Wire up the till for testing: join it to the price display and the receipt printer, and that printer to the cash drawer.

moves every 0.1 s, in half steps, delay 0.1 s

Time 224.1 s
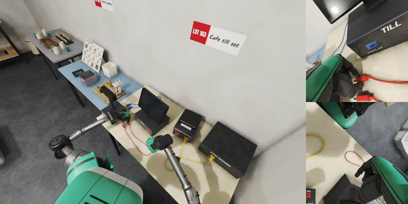C547 R511688346525565572431564466017t515524624i515570625m506544574r490540566l478539560e548669252 L449734410502600499451500413000t516464623i517444624m506456570r490460562l479460555e368691338

Lm500500497l500500498
Lm500500497r500499497l500500498
R499506498 L500496500
R497520497 L500490500m500500497l500499498
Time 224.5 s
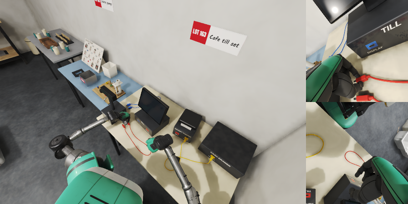C547 R511688346525565572431564466017t515524624i515570625m506544574r490540566l478539560e548669252 L449734410502600499451500413000t516464623i516444624m506456566r490460559l479460553e368691338

R497532497 L502476499501502502500
R497540499 L506458498499502504500m500499498r499499499
R500540500 L511436496496506508500e514490527
R503534501500498500500 L519414493496512512500e520484540
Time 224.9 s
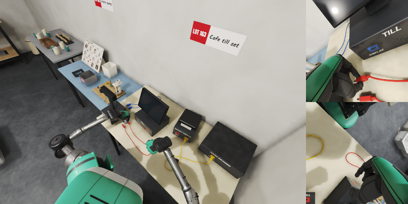C547 R510694345525565572431564466017t515524624i515570625m506544574r490540566l478539560e548672252 L449729410500600499450500413000t516464623i516444624m506456563r490459557l478459551e369690339

R503522503 L528398490493518517500t501484494r500498499l500499500e530468557
L539390484490522520500e546456573
L551398471488522521500e556448576
L564416452485522518500e562446569
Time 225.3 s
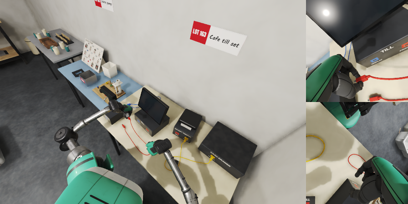C547 R510699346525565572431564466017t515524624i515570625m506544574r490540566l478539560e549675251 L455709408489599495441489420000t516464623i516444624m506455563r490457556l478458551e375684351

L577440435479522514500
L587460421478520510500
R499502498 L594478410477520508500
L597482407475518507500
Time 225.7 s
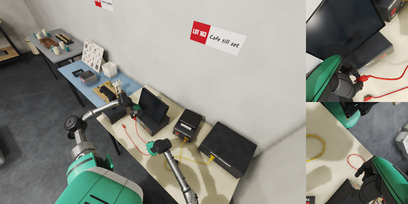C547 R510699346525565572431564466017t515524624i515570625m506544574r490540566l478539560e548675251 L470695394477596485431473433000t516464623i516444624m506455563r490457556l478458551e389672364

L597484407474518505500
L596486405474518505500
L594486406474518505500e592448521
L596490410475518507500e596448515
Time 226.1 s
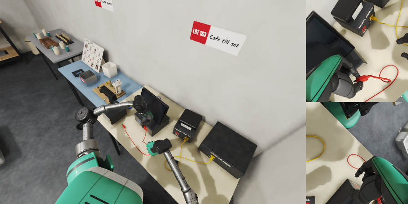C547 R510699346525565572431564466017t515524624i515570625m506544574r490540566l478539560e549675251 L491691374469591472424459450000t516464623i516444624m506455563r490457556l478458551e406662372

L588504423479518512500
L576530440480520522500
L560552464483520531500
L542566486489518536500
